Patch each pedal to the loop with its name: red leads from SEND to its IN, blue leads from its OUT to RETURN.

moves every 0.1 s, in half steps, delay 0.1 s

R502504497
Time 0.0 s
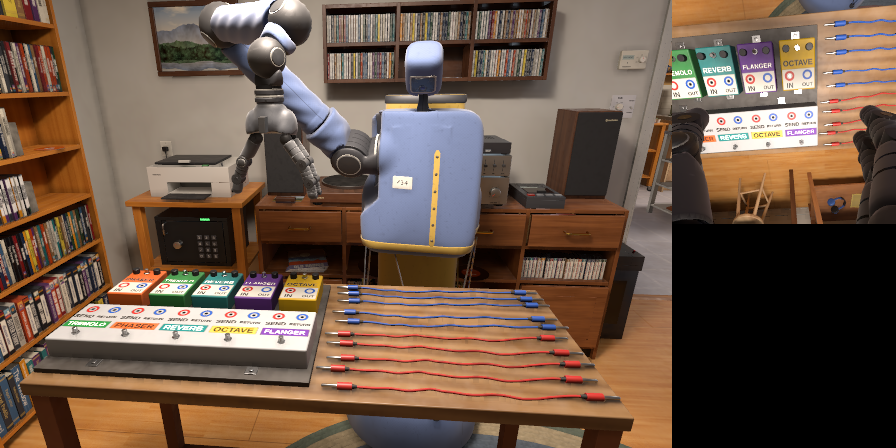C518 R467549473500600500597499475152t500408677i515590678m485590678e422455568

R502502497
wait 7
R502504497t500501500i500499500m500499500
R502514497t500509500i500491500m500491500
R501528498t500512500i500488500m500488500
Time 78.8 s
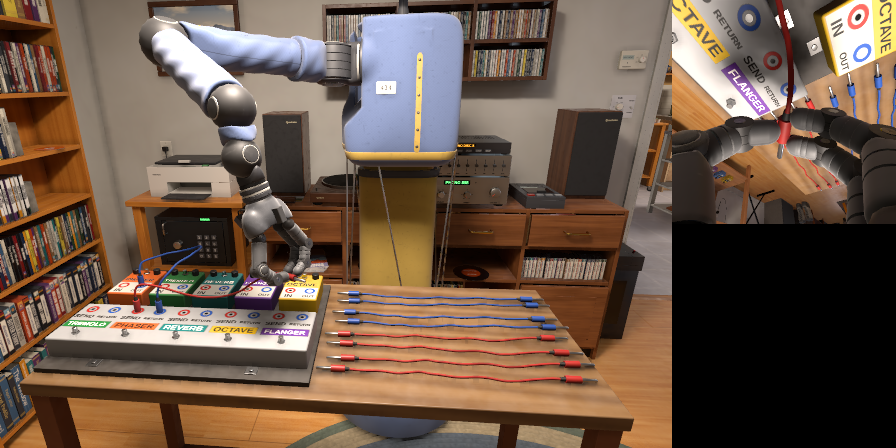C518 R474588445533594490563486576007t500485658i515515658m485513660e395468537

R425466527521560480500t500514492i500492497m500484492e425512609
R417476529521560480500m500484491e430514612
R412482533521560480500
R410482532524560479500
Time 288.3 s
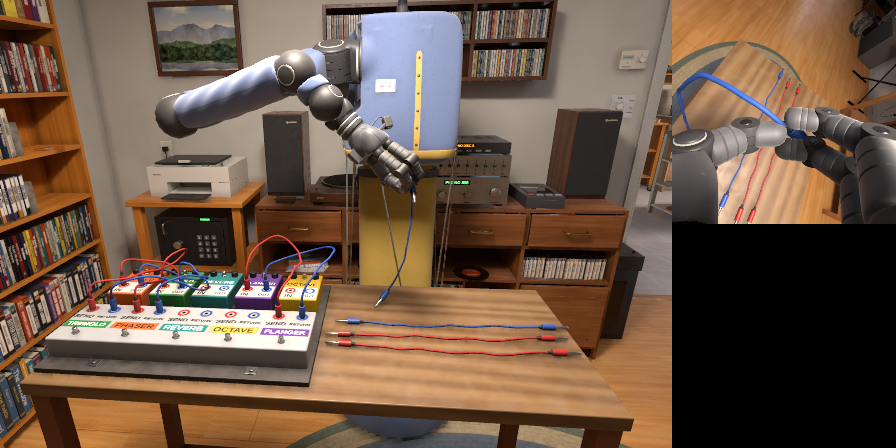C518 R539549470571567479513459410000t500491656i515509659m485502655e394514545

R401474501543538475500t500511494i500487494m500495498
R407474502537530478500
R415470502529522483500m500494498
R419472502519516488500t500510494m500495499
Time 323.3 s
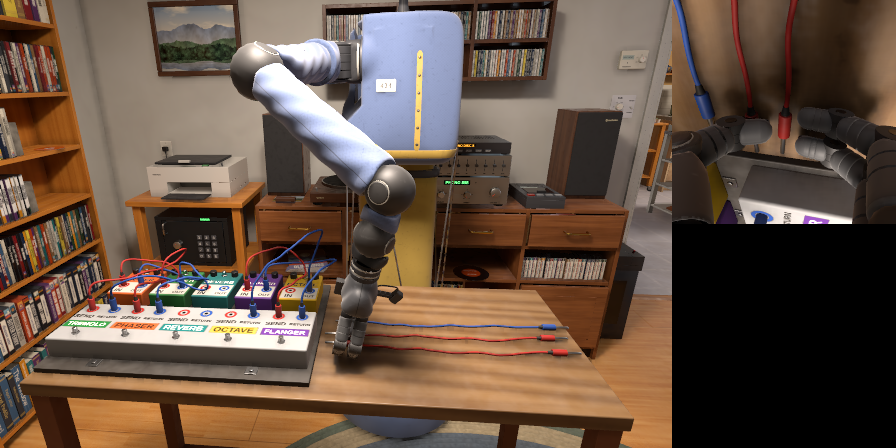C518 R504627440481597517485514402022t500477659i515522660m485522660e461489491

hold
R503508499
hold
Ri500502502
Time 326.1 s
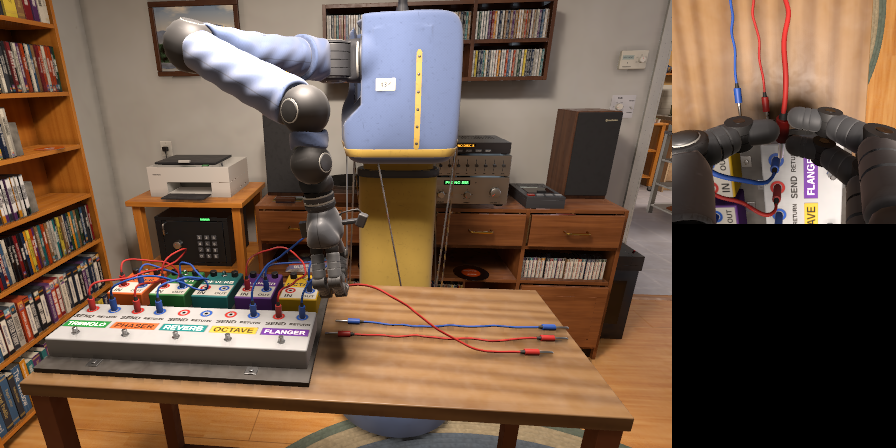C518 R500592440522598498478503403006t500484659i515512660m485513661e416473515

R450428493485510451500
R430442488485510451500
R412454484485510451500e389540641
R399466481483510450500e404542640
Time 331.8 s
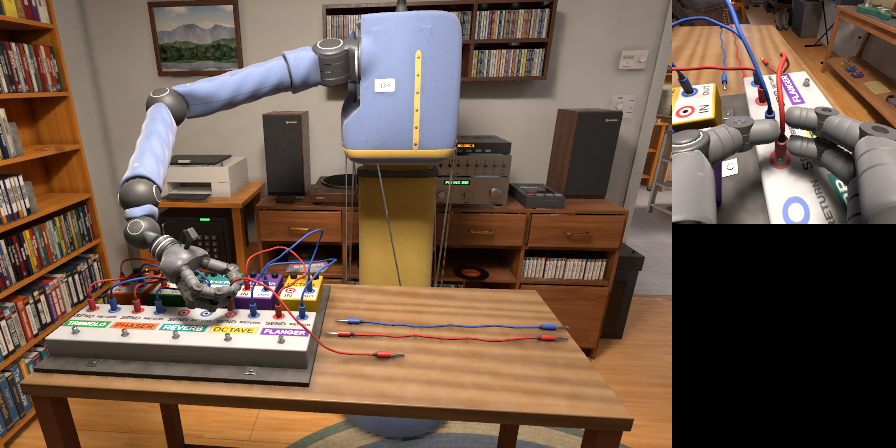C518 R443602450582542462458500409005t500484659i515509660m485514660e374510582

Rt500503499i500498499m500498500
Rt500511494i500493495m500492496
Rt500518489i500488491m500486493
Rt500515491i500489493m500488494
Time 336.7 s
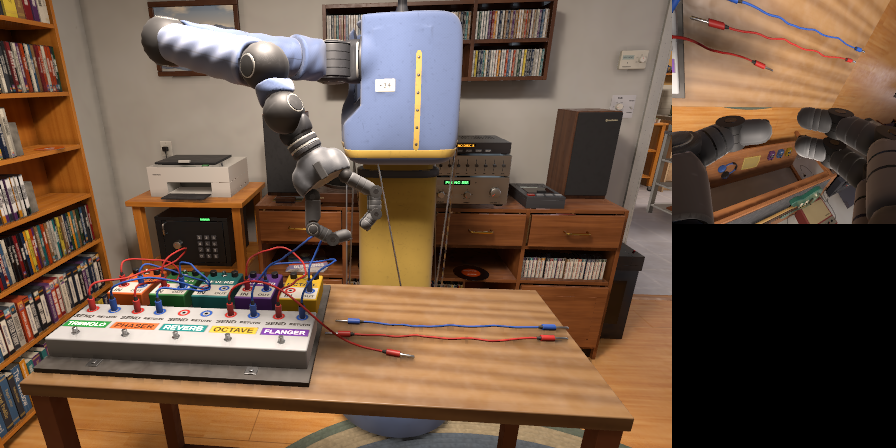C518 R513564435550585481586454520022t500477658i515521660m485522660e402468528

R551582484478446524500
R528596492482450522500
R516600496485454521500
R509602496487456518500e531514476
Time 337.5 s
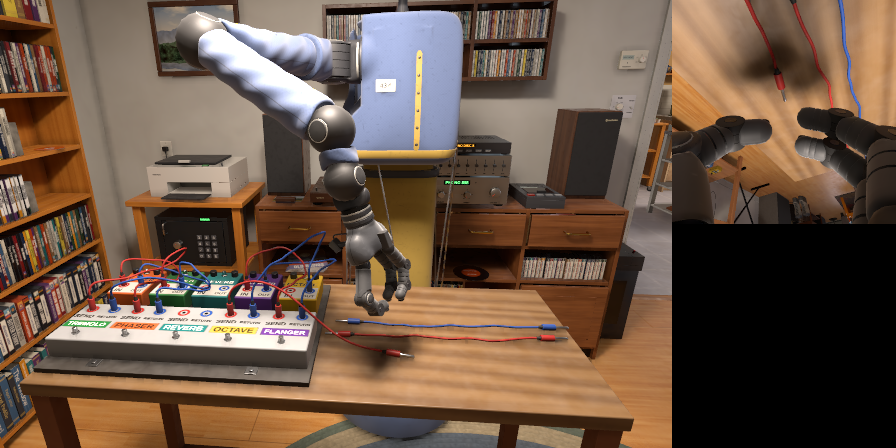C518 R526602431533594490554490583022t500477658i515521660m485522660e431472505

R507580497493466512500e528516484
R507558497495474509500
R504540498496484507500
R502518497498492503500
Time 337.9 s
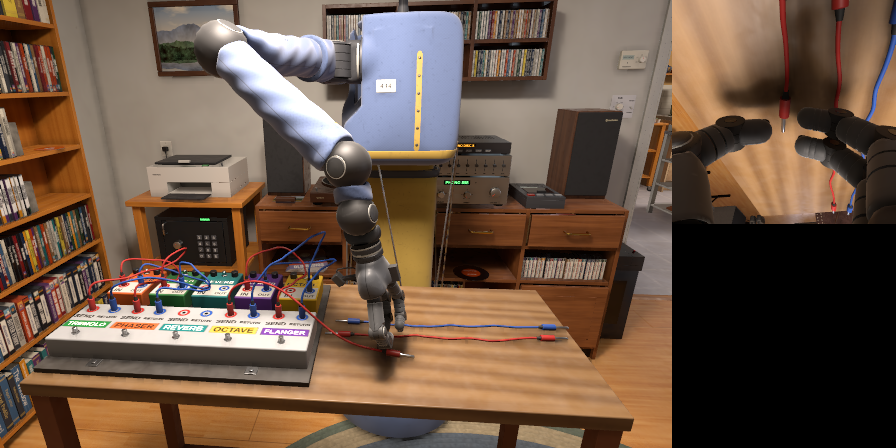C518 R527618431527596493531498595022t500477658i515521660m485522660e442477499

hold
hold
hold
R504514498499504502500
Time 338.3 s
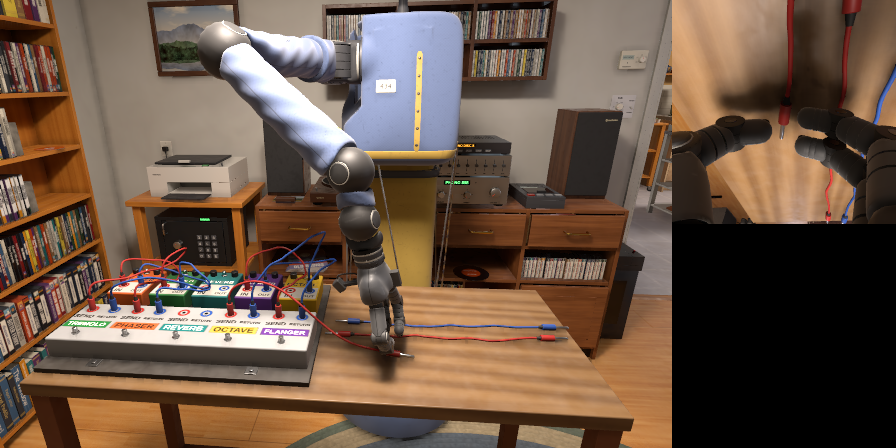C518 R527620431526596493528499596022t500477658i515521660m485522660e443477498

R505526499499506502500
R504532500499508502500
R503534499
R503530499500504500500
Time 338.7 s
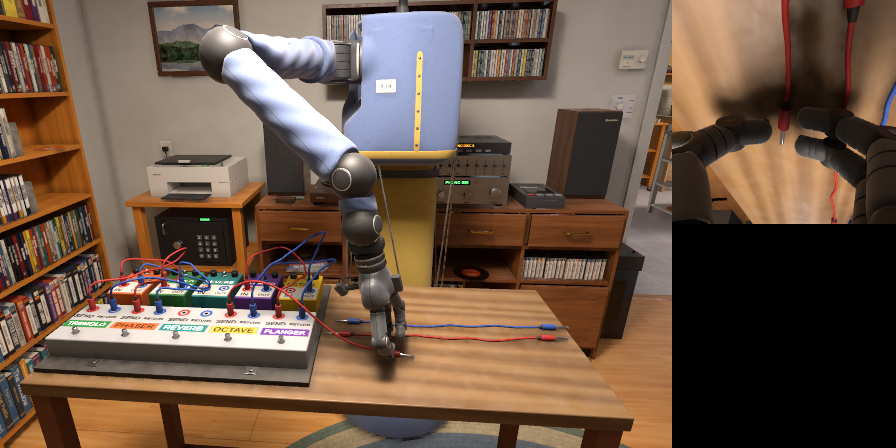C518 R528624431524597492531500595022t500477658i515521660m485522660e444480498

R501524498
R501514498
hold
hold
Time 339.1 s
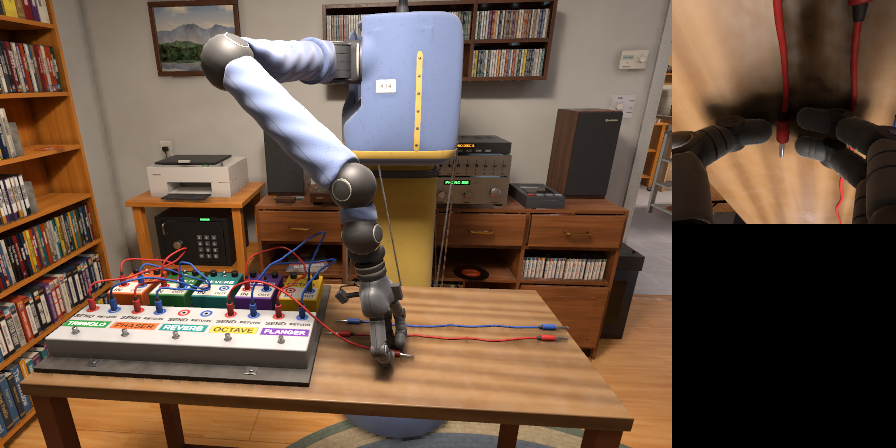C518 R528628431524597491533500594022t500477658i515521660m485522660e444483498

Rt500503500i500496500m500496500
Rt500504500m500495500
Rt500504500i500496500m500495500
R502506497t500504500i500496501m500495500
Rt500503500i500496501m500495500
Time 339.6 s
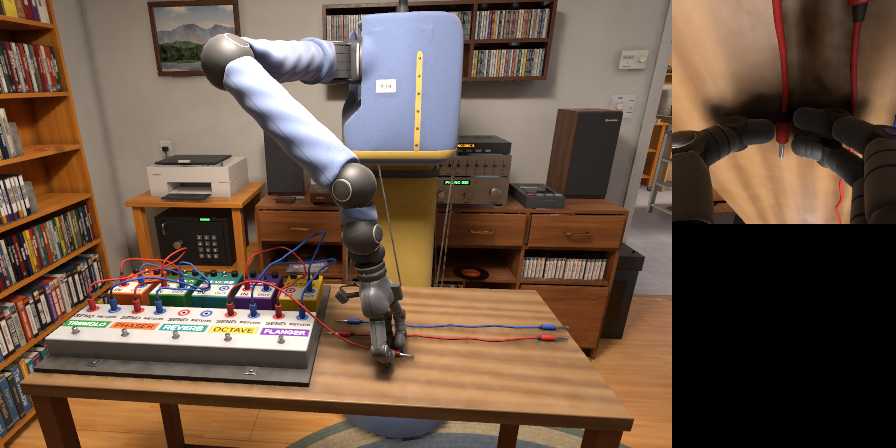C518 R528628431524597491533500594014t500481658i515517659m485518660e444483497

Rt500503500i500496501m500495500
Rt500504500i500496501m500495500
Rt500499500i500496501m500499500
Rt500502498i500499499m500498498
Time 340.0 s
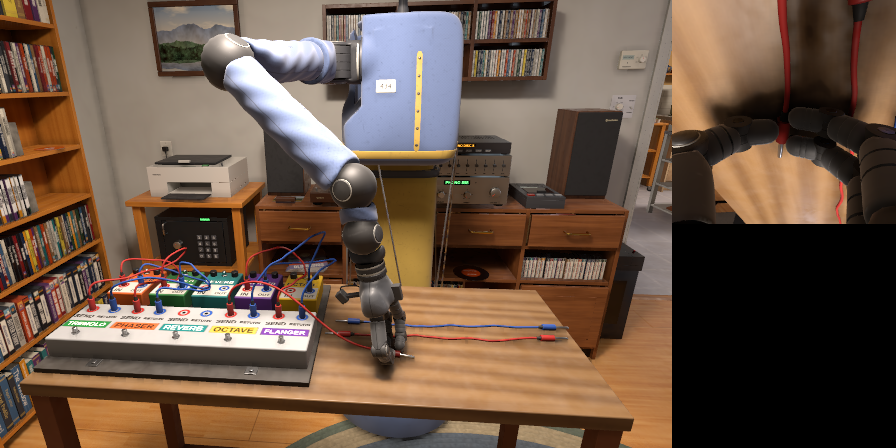C518 R528628431524597491533500594007t500484659i515513660m485513661e444483497

Rt500507495i500495497m500493496
Rt500513492i500492495m500490494
Rt500514492i500490495m500488494
R501502498t500515491i500489494m500487493
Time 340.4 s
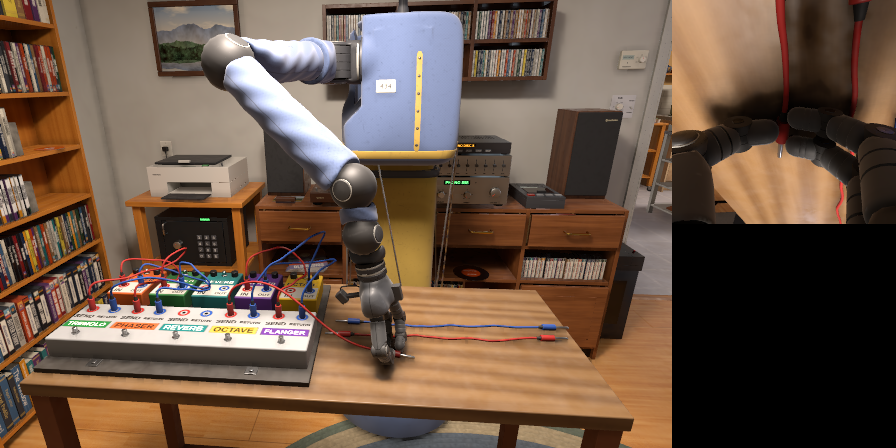C518 R528628431524597491533500594006t500484658i515512659m485513660e444483497

R501488498
R501472498500502500500t500513492i500490494m500488493
R498458499502512497500t500510494i500492496m500490495
R497450501506526494500
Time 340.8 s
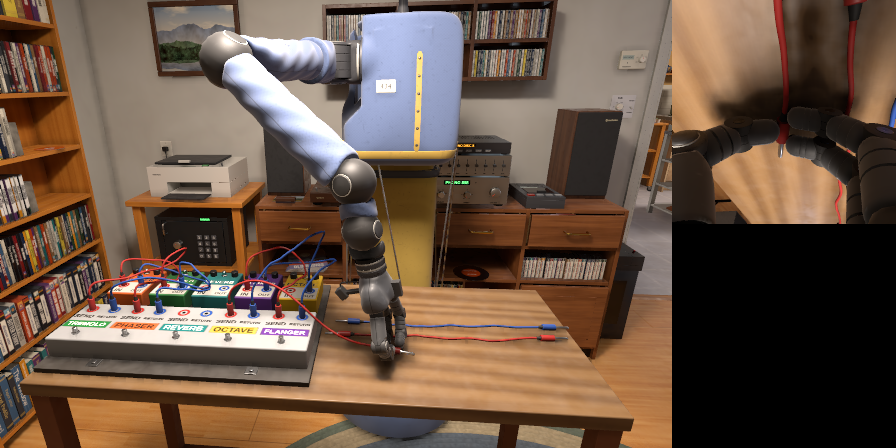C518 R528626431524597491533500594006t500484658i515512660m485513660e443481498

R493442500509542489500e434478532
R492438505512552484500t500511494e423482542
R489434507516558482500t500512493i500490495m500488494e415488547
R490430505517562480500t500514492i500489494m500487493
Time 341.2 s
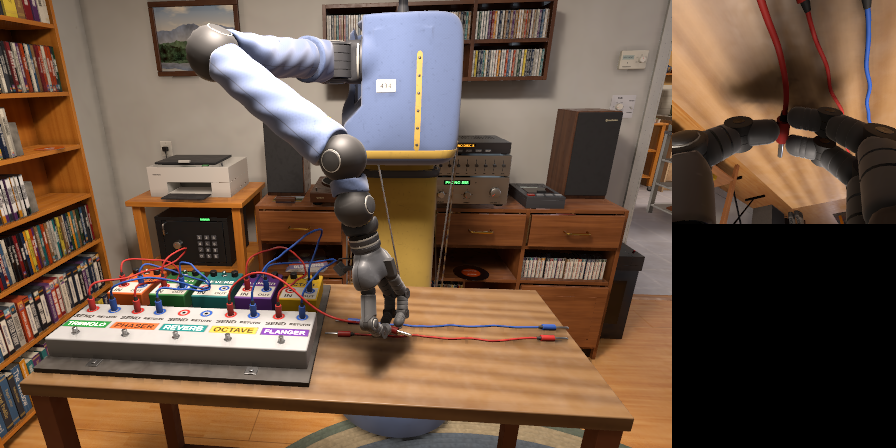C518 R526612432529595489558492581006t500484658i515512660m485513661e433478503

R490428505517564480500t500514491i500489493
R489428507520564479500
R489428507522564478500e422496556
R487432511523562477500e424494559
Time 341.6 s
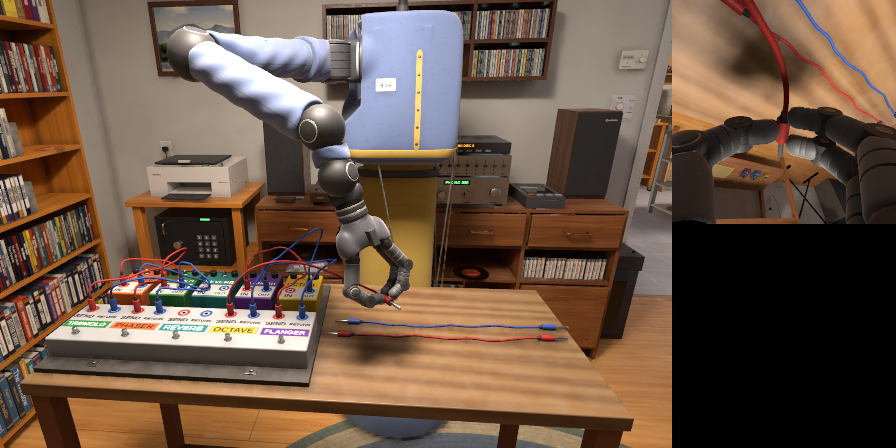C518 R524595434537592485586473544006t500484659i515512660m485513661e420478512

R481440516524560475500
R468450525524560475500
R456464534526560476500
R448470539527558474500e408516594
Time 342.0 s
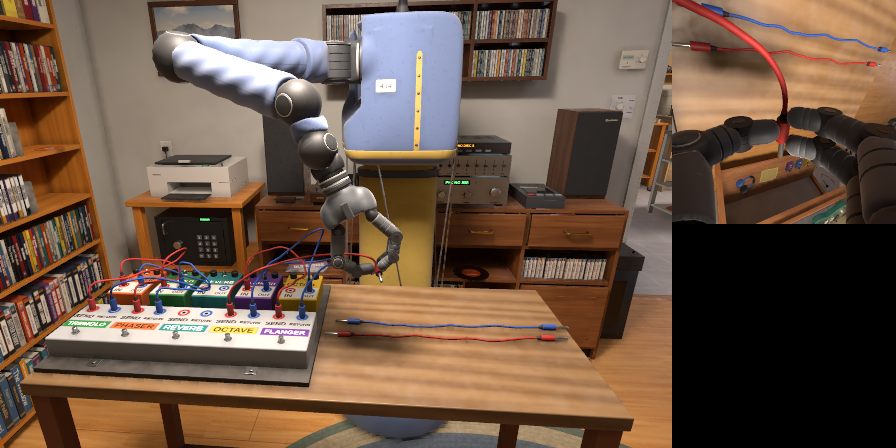C518 R520583437544588482590456503006t500484659i515512660m485513661e407479523

R446478542530556474500e413516602
R445478544531556472500e413518609
R445478544531556472500e419516607
R444480546533556473500e423516612
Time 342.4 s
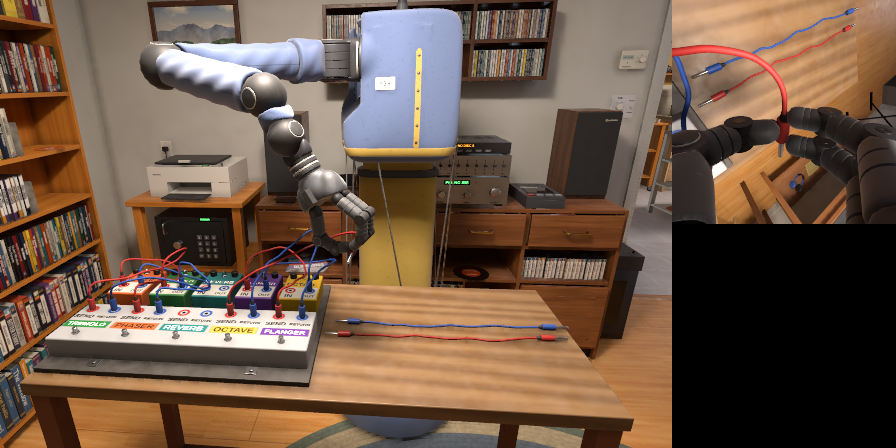C518 R509575447551583478571445456006t500484659i515512660m485513661e392482540

R445472544534554471500
R444476546536552471500
R445480544536550471500
R445478544536550471500
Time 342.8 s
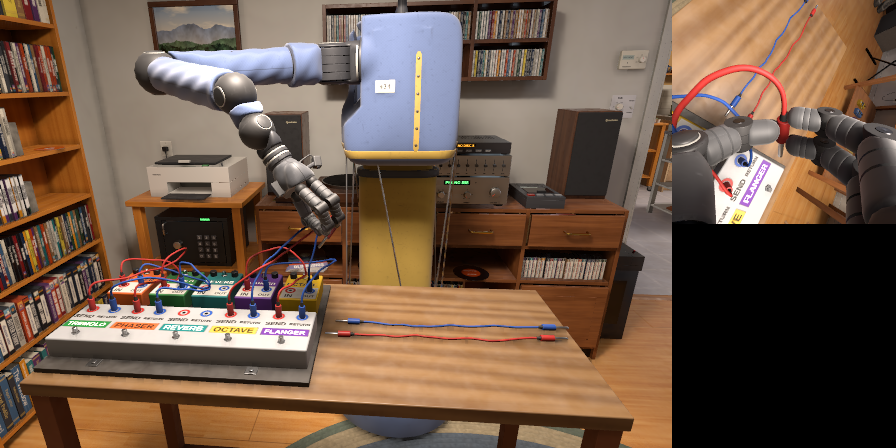C518 R497569457558577474533448421006t500484659i515512660m485513661e379485560

R445478544539548470500
R445476544540548468500e455496620
R446482542540546468500e461492623
R448492539539544467500
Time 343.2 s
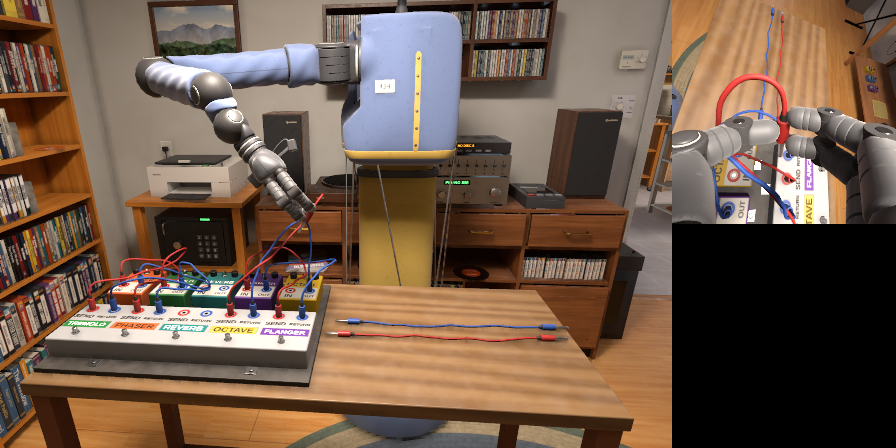C518 R484563469565570471486474404006t500484659i515512660m485513661e371487580

R458526531525530462500
R468554518507516457500t500515490i500488493m500486492
R476580509494506456500e488530574
R482592503485502458500e494534548
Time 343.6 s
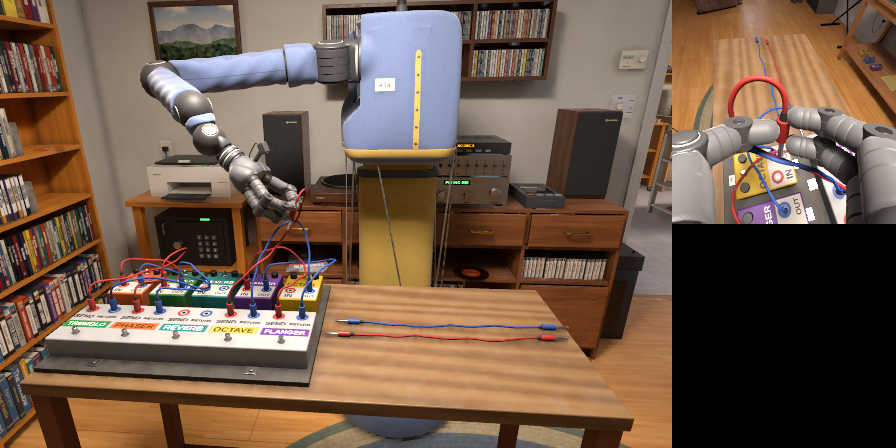C518 R475565476576556467460500408006t500484659i515512660m485513661e366490598

R487598499482502464500e501544526
R491598499485502470500
R497592501489500479500
R501582498t500514492i500489494m500487493
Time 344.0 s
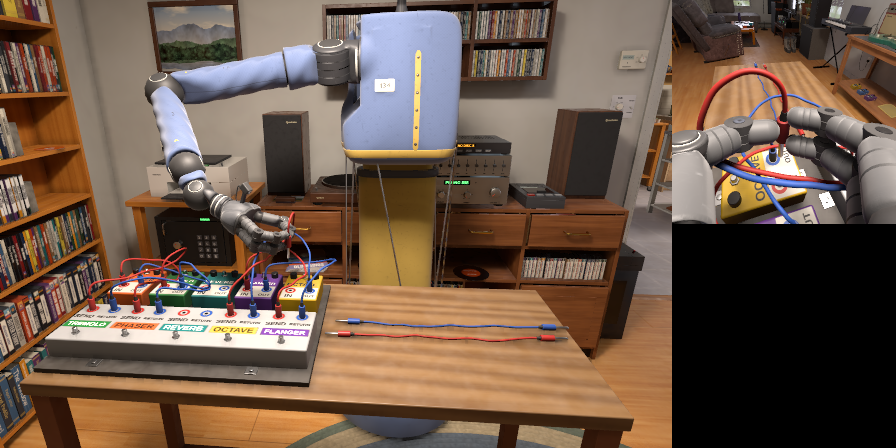C518 R471584477587531462459501409006t500484659i515512660m485513661e367500600

R502570497t500512493i500491495m500489494
R504556498500502500500t500511494m500489495
R503536499
R502516497
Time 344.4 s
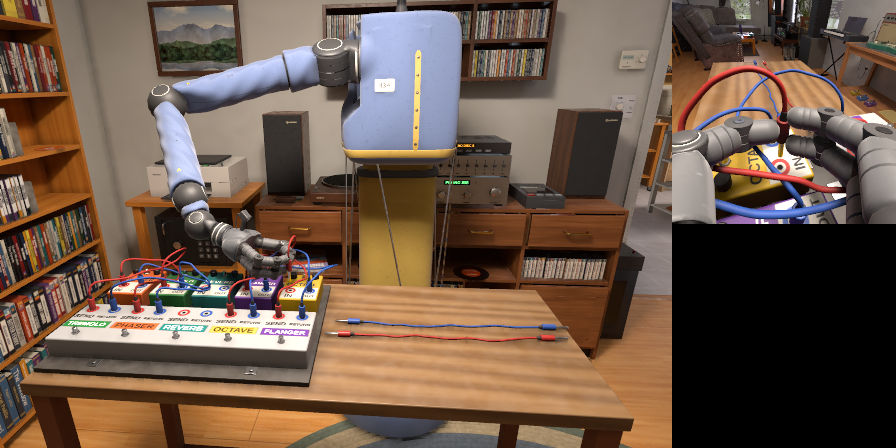C518 R471597477588526461460500409006t500484659i515512660m485513661e369508597

R502506497500500500500
R502504497
hold
hold
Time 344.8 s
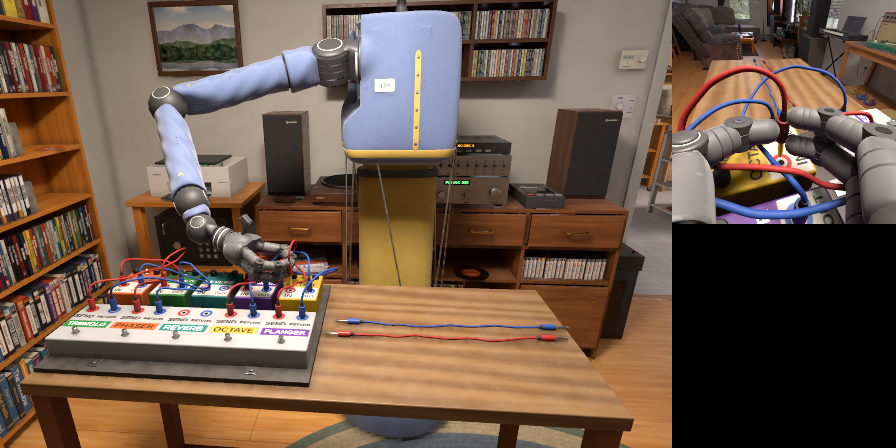C518 R471600477588526460459500409006t500484659i515512660m485512661e370509596

R500510496499500502500e493502519
R500516496498500503500
R502514497t500513493i500491495m500489494
R502510497t500512493
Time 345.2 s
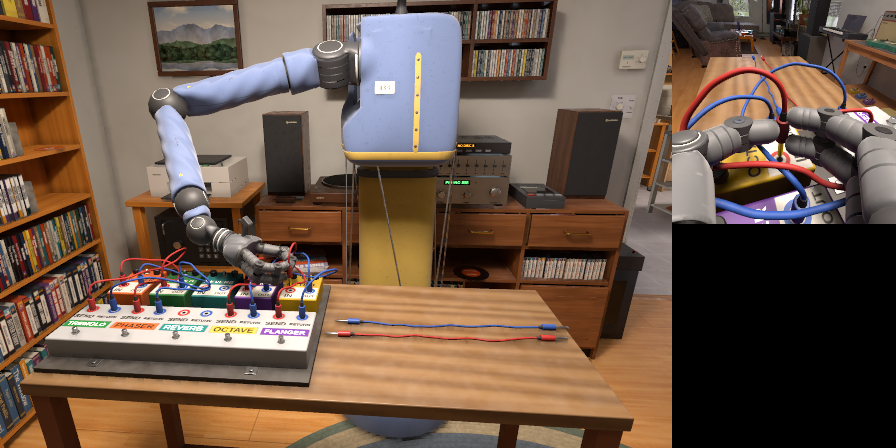C518 R471601477588527460459499409006t500484659i515512660m485512661e369510596

R502514497
R502516497t500513492i500490494m500488493
R501518498t500515491i500489493m500486492
R501520498t500516490i500487493m500485492
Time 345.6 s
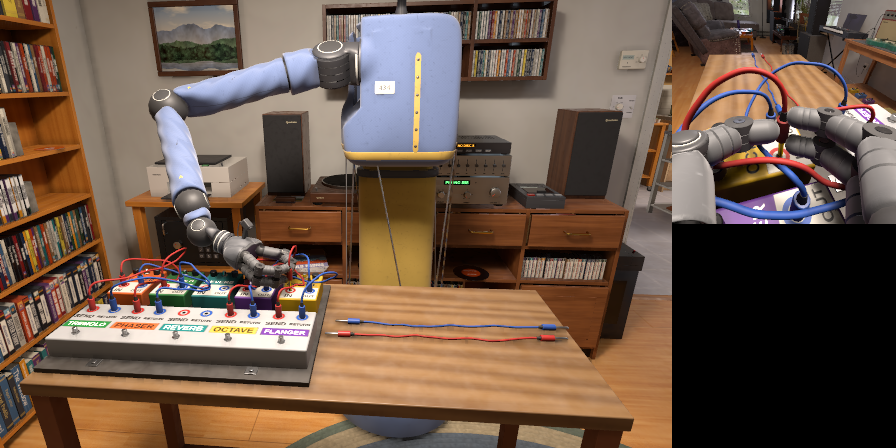C518 R471602477588527460459499409006t500484659i515512660m485512661e370511596

R501522498
R502524497
hold
R501514498
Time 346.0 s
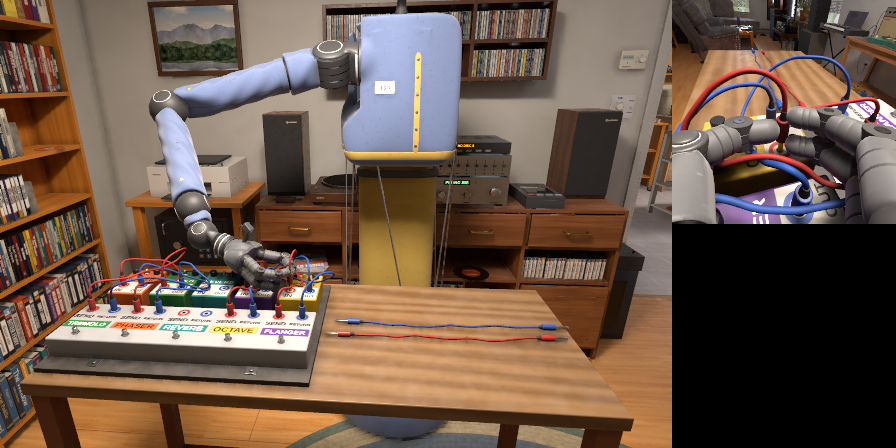C518 R471605477587529460459498409005t500484659i515512661m485512662e370512595

R501514498500500496500
hold
hold
R501510498t500517490
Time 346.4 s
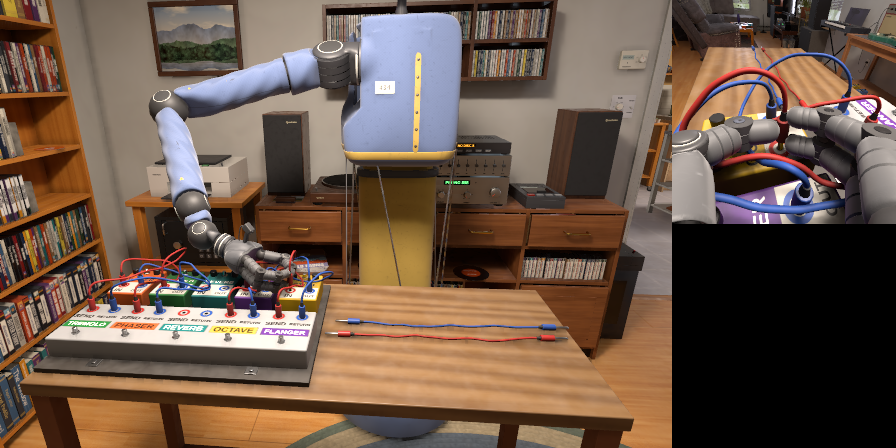C518 R471606477587530460459498409005t500484659i515512661m485512662e370511595

R501508498t500512492i500492494m500490493
R501506498t500502497i500501498m500500497
R502502497500500496500t500496499i500507499m500507498
R508486495508500510500t500494500i500508500m500508499
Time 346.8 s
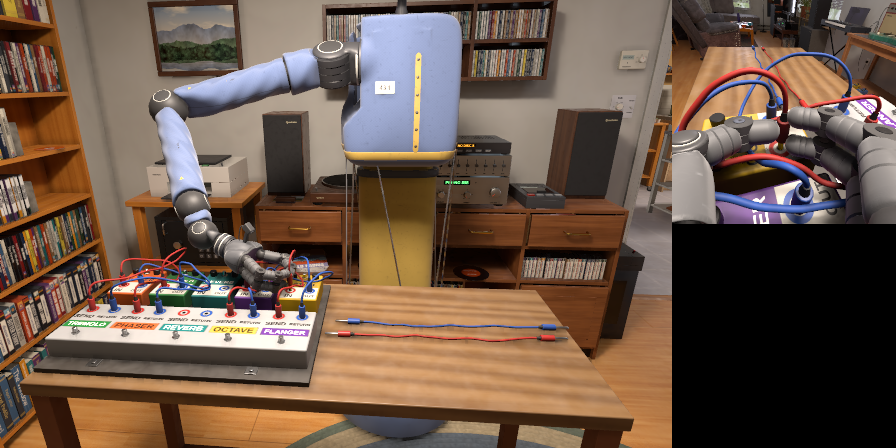C518 R471606477587530461459498409006t500484659i515513660m485513661e370511595

R510474495514502520500m500508500
R515478495511502516500t500495500m500506500
R515490495t500497500i500501500m500504500
hold
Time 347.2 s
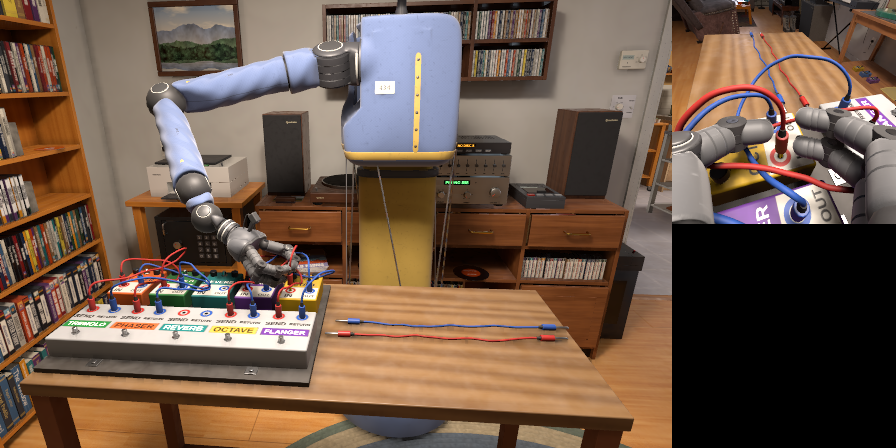C518 R473602476582542462458500409020t500478658i515520660m485520660e369506595

R503502495
hold
Rt500501500m500501500
Rt500505500i500496500m500497500
Rt500506500i500495500m500496500
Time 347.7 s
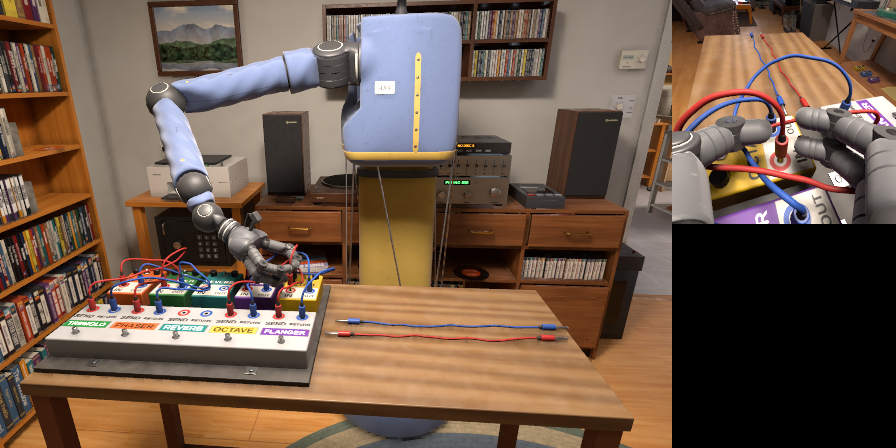C518 R473601476583542462458500409020t500478658i515520660m485521660e369506594

Ri500495500m500496500
Rt500503500i500495500m500495500
Rt500503500i500495500m500495500
Rt500503500i500495500m500495500
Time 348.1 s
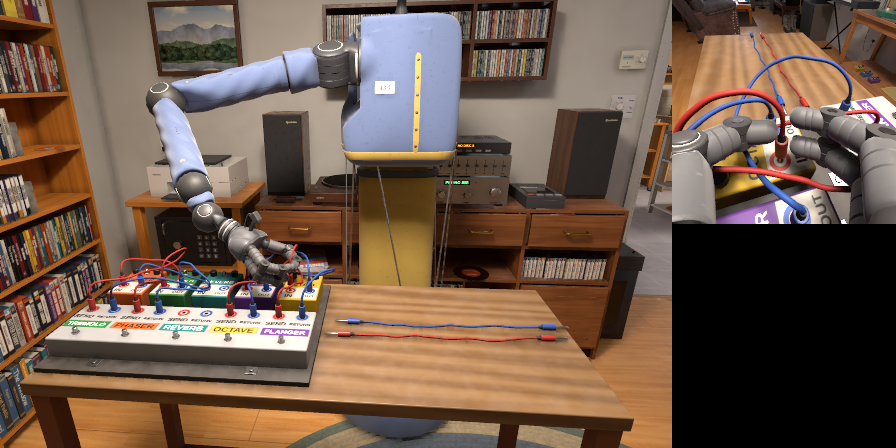C518 R473601476583542462458500409009t500483659i515514660m485516660e369506594

Rt500504500i500495500m500495500
Rt500499500i500495500m500501500
Ri500495500m500501500
Ri500494499
